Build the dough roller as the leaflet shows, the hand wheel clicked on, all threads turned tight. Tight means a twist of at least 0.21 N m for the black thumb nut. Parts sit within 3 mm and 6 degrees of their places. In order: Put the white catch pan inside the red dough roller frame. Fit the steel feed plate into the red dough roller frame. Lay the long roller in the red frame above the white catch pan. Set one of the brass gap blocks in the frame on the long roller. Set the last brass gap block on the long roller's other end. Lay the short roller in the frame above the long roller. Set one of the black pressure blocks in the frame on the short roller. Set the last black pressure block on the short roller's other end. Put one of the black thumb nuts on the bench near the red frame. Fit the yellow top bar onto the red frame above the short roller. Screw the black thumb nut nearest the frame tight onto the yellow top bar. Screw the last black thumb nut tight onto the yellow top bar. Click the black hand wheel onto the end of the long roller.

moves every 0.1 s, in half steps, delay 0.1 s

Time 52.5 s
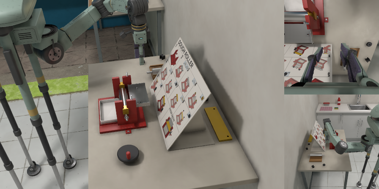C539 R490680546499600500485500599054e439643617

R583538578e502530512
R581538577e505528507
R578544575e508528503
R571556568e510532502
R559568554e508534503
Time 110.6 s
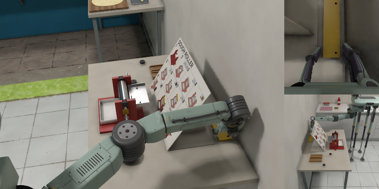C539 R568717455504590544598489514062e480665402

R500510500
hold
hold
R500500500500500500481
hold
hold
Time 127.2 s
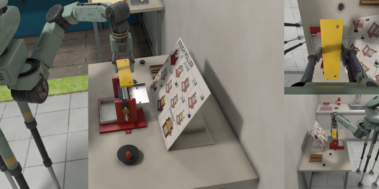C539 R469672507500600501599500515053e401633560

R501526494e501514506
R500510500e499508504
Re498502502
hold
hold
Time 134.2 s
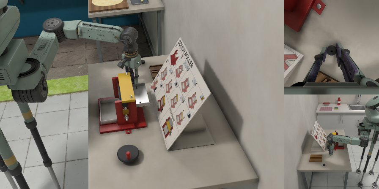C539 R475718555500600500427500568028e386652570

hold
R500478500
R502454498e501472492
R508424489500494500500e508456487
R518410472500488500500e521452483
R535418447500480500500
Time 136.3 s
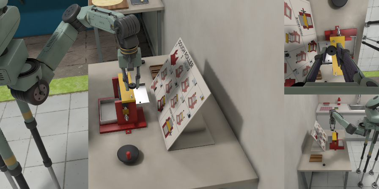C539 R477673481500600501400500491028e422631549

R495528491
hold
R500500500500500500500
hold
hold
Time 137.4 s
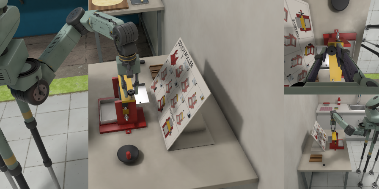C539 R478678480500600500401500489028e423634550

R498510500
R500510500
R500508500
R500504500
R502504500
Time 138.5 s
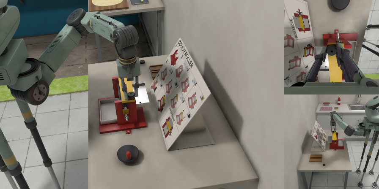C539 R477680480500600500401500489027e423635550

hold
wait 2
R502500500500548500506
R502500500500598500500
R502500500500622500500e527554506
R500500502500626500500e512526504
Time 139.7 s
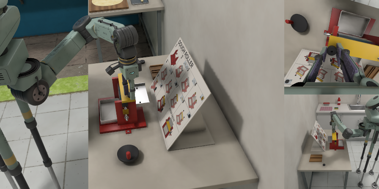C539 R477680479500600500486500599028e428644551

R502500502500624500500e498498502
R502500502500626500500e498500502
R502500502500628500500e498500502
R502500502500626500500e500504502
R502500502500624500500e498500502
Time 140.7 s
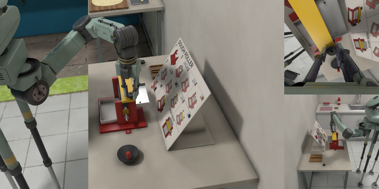C539 R477680480500600500588500452028e428643551

R502502502500628500500e502504500
R502502502500628500500e500500500
R502502500500628500500e500498500
R502502500500626500500e502504500
R502502500500622500500e510520502
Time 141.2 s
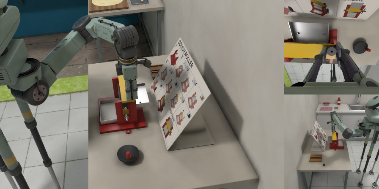C539 R477680480500600500497500400028e428644551

R502502502500596500500e502506500
R500502502500564500500e496494501
R500502502500534500500
hold
hold
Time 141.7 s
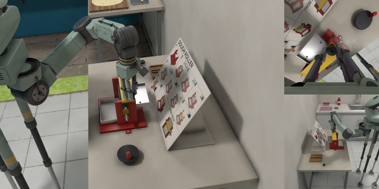C539 R477680480500600500438500421027e428645551

hold
R500500500500500500500
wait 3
R500500500500500500510
hold
hold
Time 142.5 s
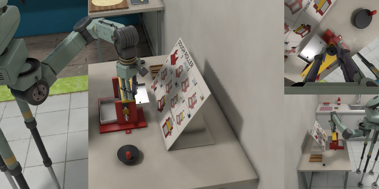C539 R477680480500600500438500422035e429645551

R500500500
R500500500500480500500
R500500502500434500500e484470500
R500500502500394500500e472452498
R500500502500376500500e469442493
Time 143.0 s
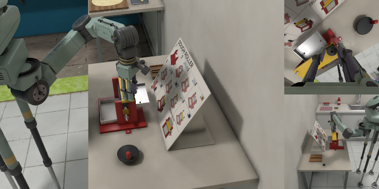C539 R477680480500600500473500404038e426640551

R500500500500374500500e483468495
R500500500500374500500e490482498
R500502500500374500500e498496500
R500500500500374500500e502504500
R500500500500374500500e502506500
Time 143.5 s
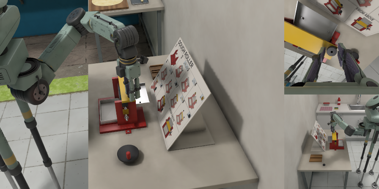C539 R477680480500600500574500433038e423635550

R500500500500372500500e500502500
R498500500500372500500e500498500
R498500500500372500500e498496500
R500500500500376500500e500500500
R500500500500376500500e504508501
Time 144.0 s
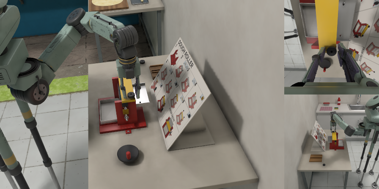C539 R477680480500600500593500537038e423635551

R500500498500374500500e500498498
R500500498500372500500e500498498
R500498500500372500500e502502500
R500500500500374500500e502502500
R502500500500374500500e502502500
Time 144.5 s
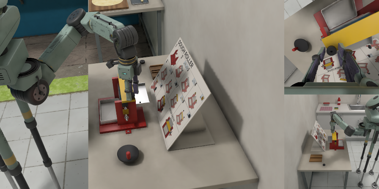C539 R477680480500600500508500600038e423635550

R500500500500374500500e500500500
R500500500500374500500e498496500
R500500500500374500500e500500500
R502500500500374500500e504506501
R502500500498372500500e498498500
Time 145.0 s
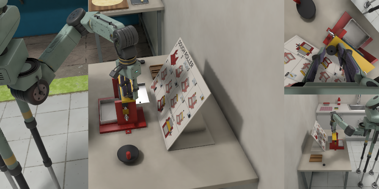C539 R477680480500600500414500551038e424635550

R500500500500384500500
R498500500500410500500e490484496
R500500500500442500487e504508503
R502500500500472500500
hold
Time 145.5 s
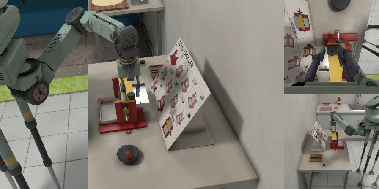C539 R478680480500600500401500484034e423634550

hold
hold
hold
R502500500500518500496
R502500500500564500500
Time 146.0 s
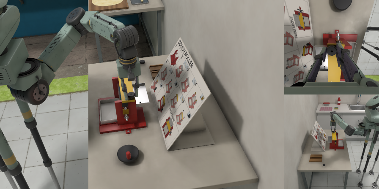C539 R477680480500600500401500487028e423634550

R500500500498606500500
R500500500498626500500e527556506
R500500500500630500500e512526504
R500500500500626498500e506512501
R500500502500628498500e500502502
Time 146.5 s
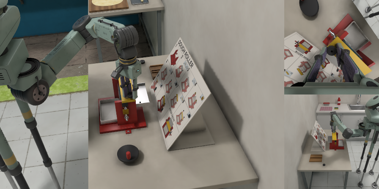C539 R477680479500600500429500571028e428643551

R500500502500626500500e500500500
R500500502500624500500e500502500
R500500502500628500500e496494499
R500500502500626500500e498496500
R500500502500628500500e498496500
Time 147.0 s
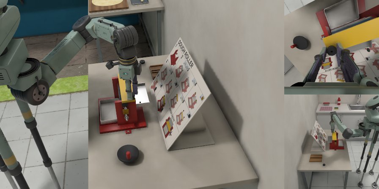C539 R477680479500600500543500590028e428643551

R500500502500624500500e500498498
R502502502500626500500e502506500
R502502502500626500500e500500500
R502502502500626498500e502504500
R502502502500628498500e498500502
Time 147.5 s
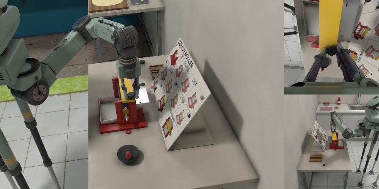C539 R477680480500600500600500502028e428644551

R502502502500626500500e496492499
R502502502500628500500e500500500
R502502502500626500500e500500500
R500502500500626500500e502504500
R500502500500628500500e500500500
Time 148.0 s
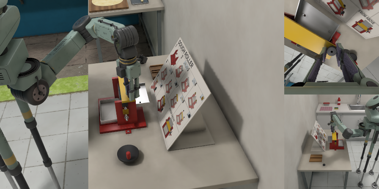C539 R477680480500600500547500412027e428643551

R500502500500628500500e498496500
R500502502500628500500e502506500
R500502502500618500500e512526502
R500502502500598500500e508520503
R500502502500570500500e496496501
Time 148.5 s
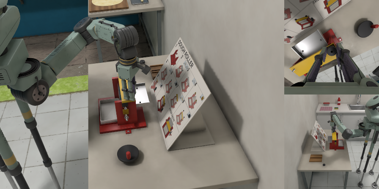C539 R477680479500600500447500415027e429646551

R500502502500536500500
hold
hold
R500500500500500500500
hold
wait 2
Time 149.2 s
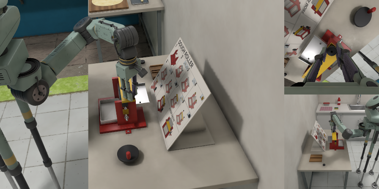C539 R477680479500600500434500425027e429645551

R500500502500500500510
hold
R500500500
hold
R500500498500498500500
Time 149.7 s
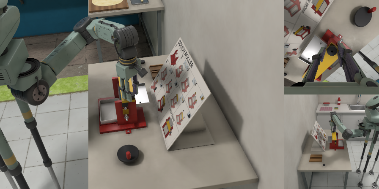C539 R477681480500600500434500425038e429645551

R500500500500468500500
R500500502500420500500e480464499
R499500504500388500500e470448497
R500500502500376500500
R500500500500374500500e484474498
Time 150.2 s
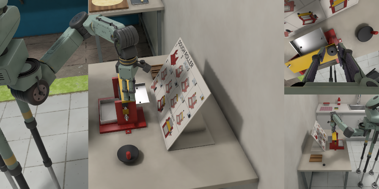C539 R477681480500600500496500400037e424637551

R500500500500374500500e494488497
R500500500500372500500e496494499
R500500500500376500500e500502502
R498500500500372500500e504508503
R500500500500372500500e500500500
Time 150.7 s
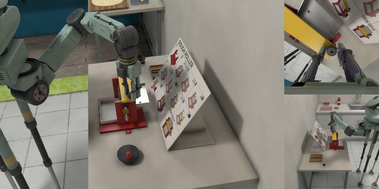C539 R477681480500600500587500452037e423636551

R500500500500372500500e500498498
R500500500500374500500e500500500
R500500498500372500500e500500500
R500500498500374500500e502502500
R500500500500376500500e500500500
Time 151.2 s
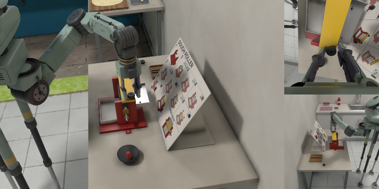C539 R477681480500600500582500558037e423635550

R500500500500372500500e498496500
R500500500500372500500e500502500
R500500498500374500500e504506501
R500500500500374500500e500500500
R500500500500372500500e500498500
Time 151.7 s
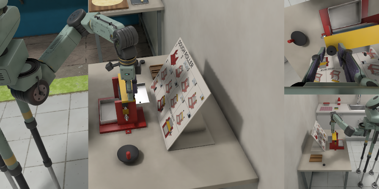C539 R477681480500600500496500600037e423636550

R500500500500374500500e498498500
R502500500500374500500e500500500
R502500500500374500500e502506502
R500500500500372500500
R500500500500388500500e496494499
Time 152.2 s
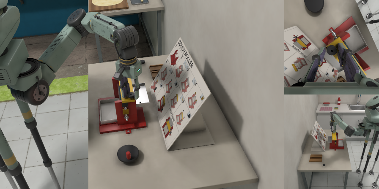C539 R477681480500600500405500530037e423635550

R500500500500406500487e498498502
R500500500500442500500
R500502500500472500500
R500500500
hold
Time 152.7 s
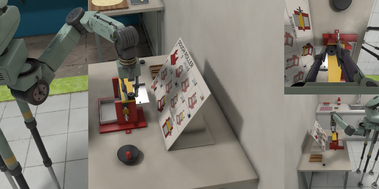C539 R477681480500600500401500484028e423634550

hold
R502500500500500498496
R502500500500532500500
R502500500500580500500
R502500500500614500500
R500500500500626500500e527554506
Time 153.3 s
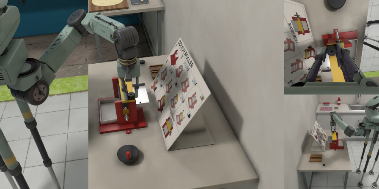C539 R477681480500600500402500518028e426640551

R500500500498628500500e510524504
R500500500498628500500e498502502
R500500502500628500500e498500502
R500500502500628498500e498498502
R500500502500628498500e502506502
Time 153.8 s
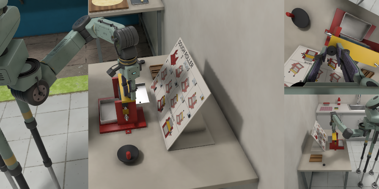C539 R477681479500600500462500592028e428644551

R500500502500626500500e498498500
R500500502500626500500e500502500
R500500502500628500500e500500500
R500500502500628500500e500500500
R502500502500630500500e502504500
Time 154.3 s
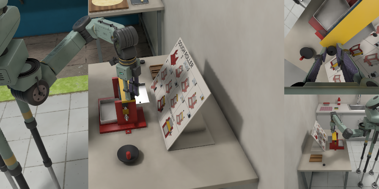C539 R477681479500600500574500568028e428644551

R502500502500628500500e498496500
R502500502500626500500e496494501
R502500502500624500500e498500502
R502500502500628500500e498498502
R502500502500628500500e502506502
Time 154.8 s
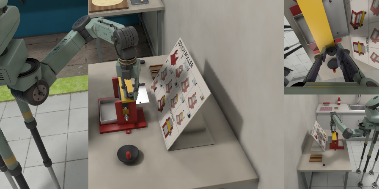C539 R477681480500600500597500474028e428644551

R502500502500626498500e500500500
R502500502500624498500e500502500
R502500502500626500500e500500500
R502500502500628500500e498498500
R502500502500626500500e502504500
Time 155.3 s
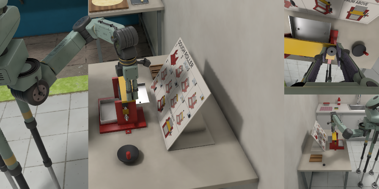C539 R477681480500600500507500400028e428644551

R502500502500612498500e510520500
R502500500500592500500
R502500500500560500500
R502500502500528500500e504508501
hold
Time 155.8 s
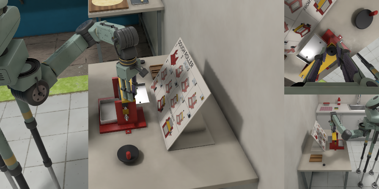C539 R477681480500600500435500424028e431649551

hold
R502500502500500500510
R502500502500498500509
hold
hold
